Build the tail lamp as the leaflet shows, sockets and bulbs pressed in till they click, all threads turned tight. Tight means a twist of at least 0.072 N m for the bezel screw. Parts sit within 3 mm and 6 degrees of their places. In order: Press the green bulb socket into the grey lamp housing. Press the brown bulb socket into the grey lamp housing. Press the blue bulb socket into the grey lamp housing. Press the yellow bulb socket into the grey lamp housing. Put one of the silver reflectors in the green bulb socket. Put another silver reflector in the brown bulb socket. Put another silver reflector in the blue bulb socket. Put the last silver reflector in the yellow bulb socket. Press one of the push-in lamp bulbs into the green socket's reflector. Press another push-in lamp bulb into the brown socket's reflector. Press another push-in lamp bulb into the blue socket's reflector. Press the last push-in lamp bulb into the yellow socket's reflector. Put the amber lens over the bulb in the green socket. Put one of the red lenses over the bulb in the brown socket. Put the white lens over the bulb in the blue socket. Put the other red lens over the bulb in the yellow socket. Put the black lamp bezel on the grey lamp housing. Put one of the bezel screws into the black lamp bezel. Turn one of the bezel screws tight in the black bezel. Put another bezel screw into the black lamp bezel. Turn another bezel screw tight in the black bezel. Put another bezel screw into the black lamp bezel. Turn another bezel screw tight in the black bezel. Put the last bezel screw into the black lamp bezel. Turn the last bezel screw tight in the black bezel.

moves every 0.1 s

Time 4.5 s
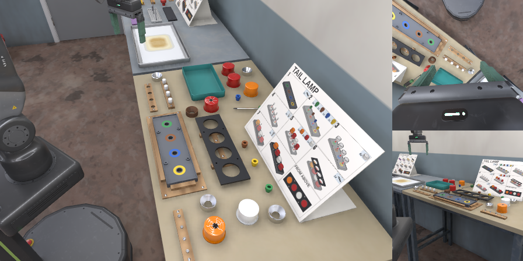C543 R443612485500600500418500557110e371543428

R499499499
B502501497
B508502488
B516505475
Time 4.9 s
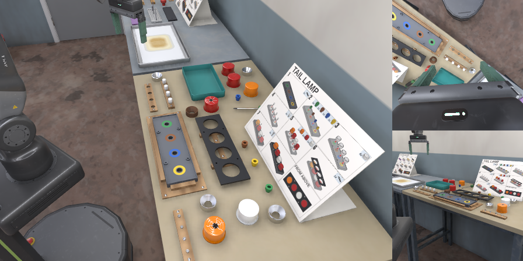C543 R446611485500600500419500559110e372543429

B524507463
R500501502 B531509452
B537510443
B541511435
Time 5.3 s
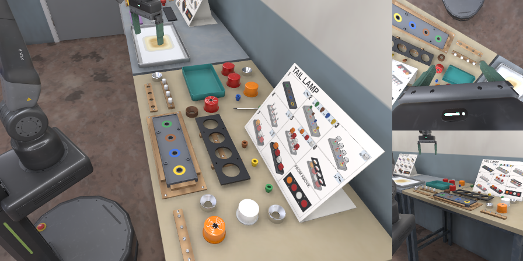C543 R463611483500600500429500570110e381543438

B545511429
B548512425
B550512423
B550512423
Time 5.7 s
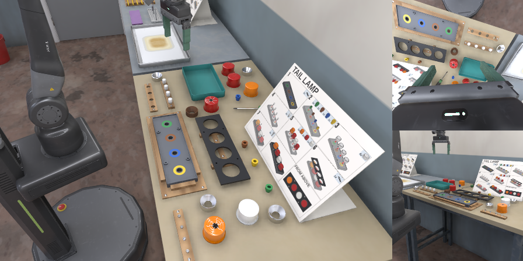C543 R488611474500600500447500585110e397543449

B548512425
B545512429
B542511435
B537509443
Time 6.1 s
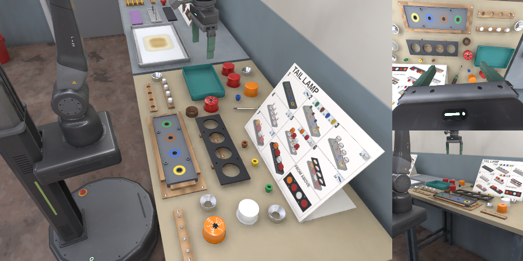C543 R508612462500600500465500594110e414543456

B530508452
B523507463
B516505475
B508502487
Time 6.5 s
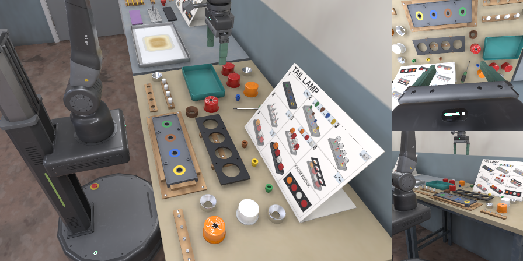C543 R517612455500600500475500597110e424543458

hold
hold
hold
hold
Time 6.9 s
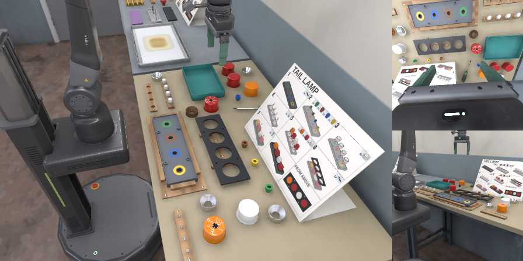C543 R517611454500600500475500597110e425543458

hold
hold
R498500499500500500460
R492505495500500500460
R485510489500500500460
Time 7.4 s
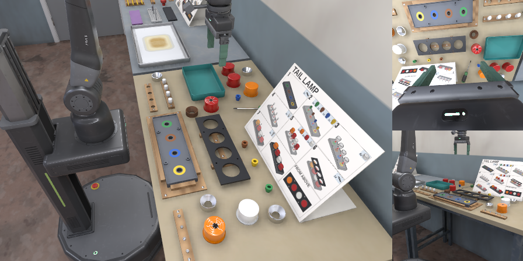C543 R516613453500600500475500597110e424543458

R477515482
R472519478500500500460
R472520478500500500460
R475517481500500500476
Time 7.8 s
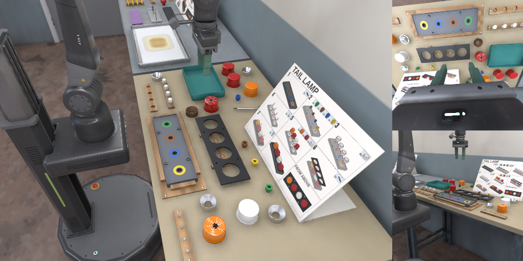C543 R505620445500600500475500597043e416541456

R481513486
R486509490
R493505495
hold
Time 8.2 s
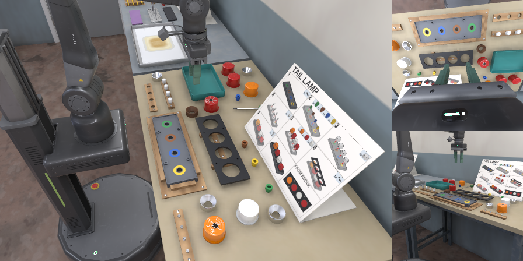C543 R499625440500600500475500597039e412541455

hold
hold
R507506492
R515513483
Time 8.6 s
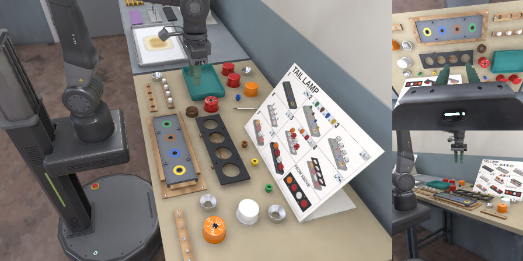C543 R500626439500600500475500597039e414541455

R524519476
R529523471
R531526468
R531526468
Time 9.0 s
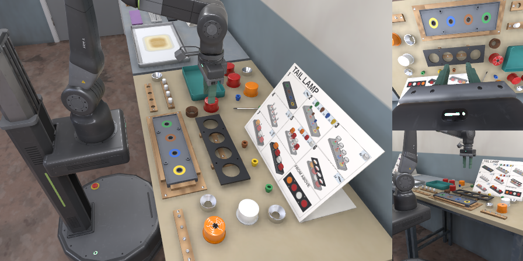C543 R512635427499600501475499597039e430544452

R531525469
R531525468
R531525468
R530525468499501499500
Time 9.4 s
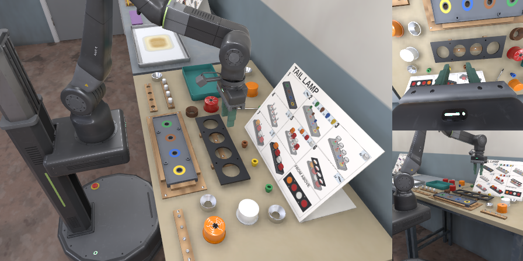C543 R527647413499600501475499597039e448551445

R530525469
R530525469
R531525469
R531525469
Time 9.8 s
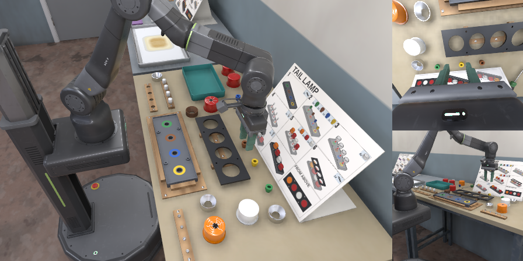C543 R540658399499600500476500597039e465562437

R530525468
R529525469
R527525471
R524524476
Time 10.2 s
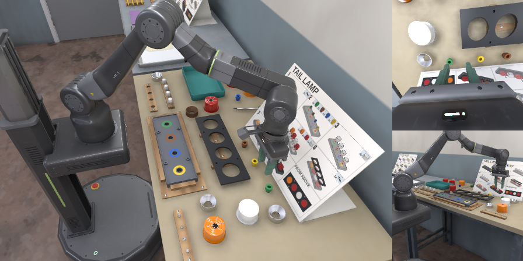C543 R554669385499600500476500597039e479577429

R517521483
R509516491
R503508497
hold
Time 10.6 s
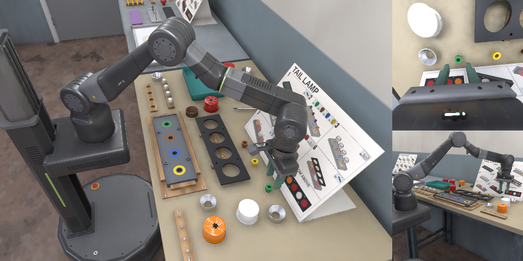C543 R559677380500600500476500597039e484585425

hold
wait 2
R498498501
hold
R498498501
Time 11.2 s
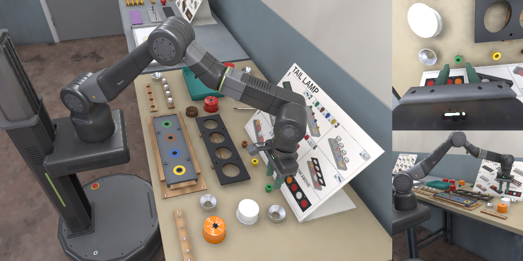C543 R559677380500600500476500597039e484585425

hold
hold
R498507501
R497515502
R497519502
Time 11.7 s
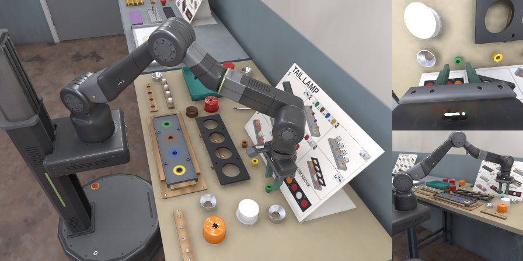C543 R558680381500600500476500597039e485586425

R498517502
R498513501
R498509501
R499505500
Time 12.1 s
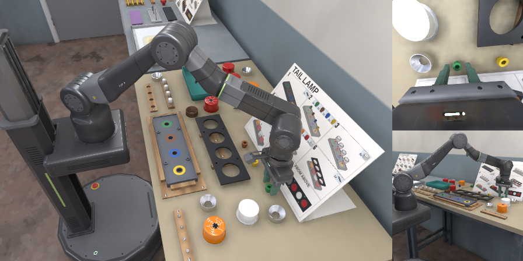C543 R558686381500600500476500597039e486588424

hold
hold
R498498501500500500460
hold
hold
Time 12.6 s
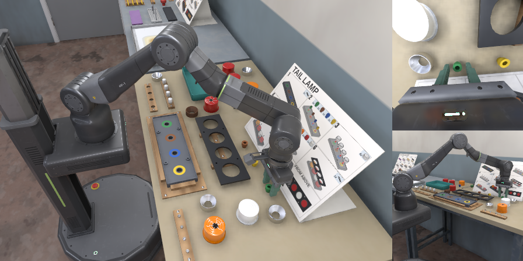C543 R558687381500600500476500597031e486588424

hold
hold
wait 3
R498486502
R496473504
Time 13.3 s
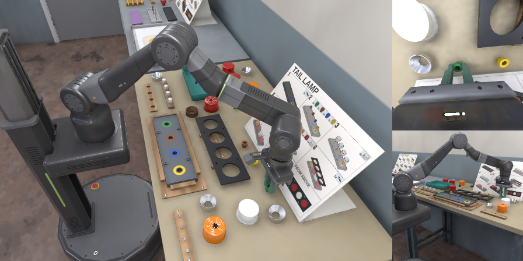C543 R558685381500600500476500597020e486587425

R486465512
R476467521
R467476529
R462488533
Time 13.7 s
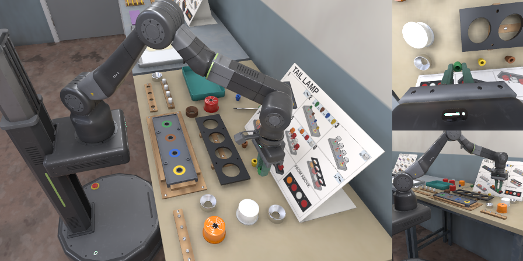C543 R549672389500600500476501597020e476573430

R460495535
R460498536
R459499536
R459499536
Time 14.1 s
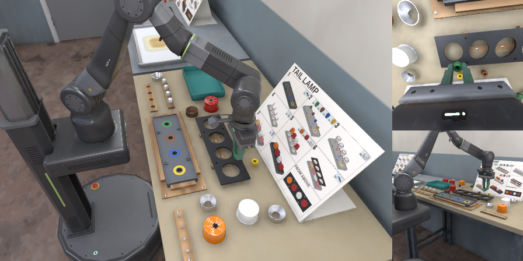C543 R532672404500600500476501597020e463561439

R460499536
R460499535
R460499535
R459499536
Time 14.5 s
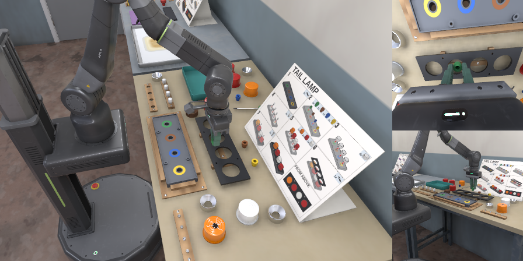C543 R514671419500600500476501597020e450552447

R459499536
R460499535
R460500535
R460500535
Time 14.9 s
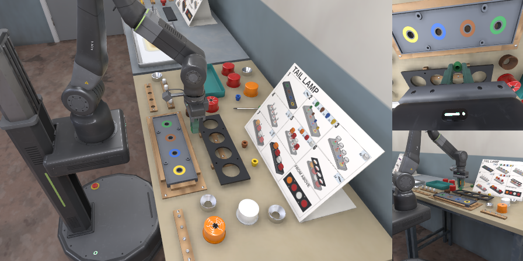C543 R497672434500600499476501597020e436546453

R460500535
R461500535
R463503533
R467507529
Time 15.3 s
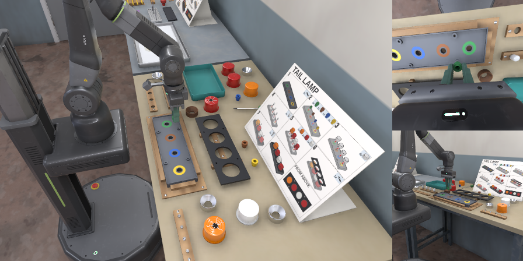C543 R480672449500600499476501597020e422542458

R477511520
R488513511
R496509504
hold
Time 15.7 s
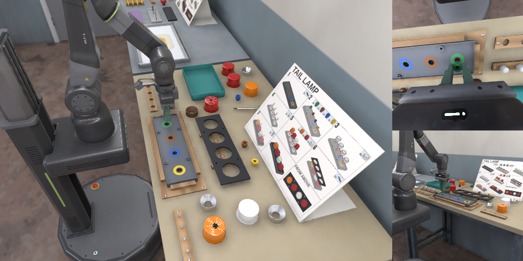C543 R474677455500600500476500597020e421542459

R500500500
hold
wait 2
R500500499
R500501499
